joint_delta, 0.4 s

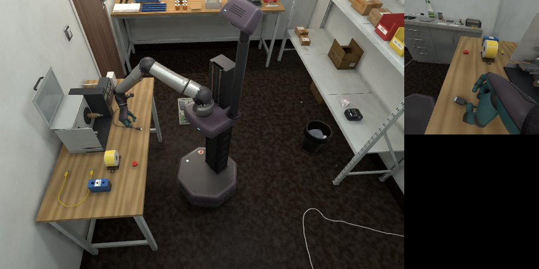R joints 58 67 3 67 33 78 -100, 401 -319 864, -30 38 -87, 79 61 0, 16, tips 17 25 106, 17 69 108, 6 44 74, -10 40 66, -21 39 60. Torso joints 734. Base. Camera 745 831 2115, -40 -49 -77, -77 63 0

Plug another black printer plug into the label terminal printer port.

R500505498507502488490499t500500500i500500500m500500500r500500500l500500499
